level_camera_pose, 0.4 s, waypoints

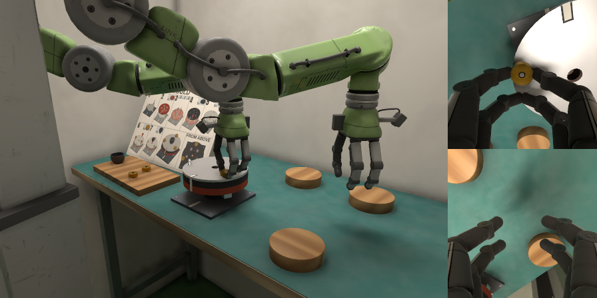R 269 266 629, 0 100 0, 3 0 -100, 49, tips 18 -33 147, 18 33 146, -18 33 147, -18 -32 147. L 15 298 761, 0 100 0, -45 0 89, 21, tips 18 18 145, 18 -19 146, -18 -5 141, -18 5 141. Base. Camera 406, -1 30 95, 100 2 0
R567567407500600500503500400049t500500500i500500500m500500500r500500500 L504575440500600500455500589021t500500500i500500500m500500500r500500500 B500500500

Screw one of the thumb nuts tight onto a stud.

R567566407500600500503500400050 L503574436500600500548500587007t500475488i500538480m500522487r500478487 B499499500
